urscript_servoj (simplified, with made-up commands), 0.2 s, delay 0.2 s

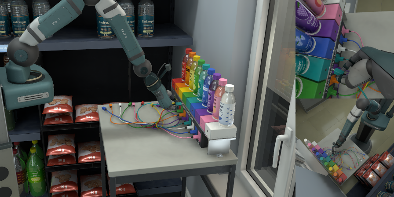R joints 20 44 109 -6 118, 642 -183 114, 81 28 -51, -22 -67 -71, 1, tips 17 36 124, 17 59 125, 6 45 63. Torso joints 733. Base. Camera -174 -1384 752, 45 80 -39, 87 -48 1
servoj([0.3420, 0.7697, 1.9020, -0.1125, 2.0516])
rq_move(253)
set_thumb([0.017, 0.036, 0.124])
set_index([0.017, 0.059, 0.125])
set_middle([0.006, 0.045, 0.063])
set_torso([0.733])
set_base([0.000, 0.000, 0.0000])

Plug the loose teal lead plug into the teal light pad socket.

servoj([0.3432, 0.8043, 1.8431, -0.0897, 2.0544])
rq_move(255)
set_thumb([0.020, 0.052, 0.117])
set_index([0.019, 0.043, 0.118])
set_middle([0.006, 0.044, 0.064])
set_base([0.000, 0.000, -0.0006])
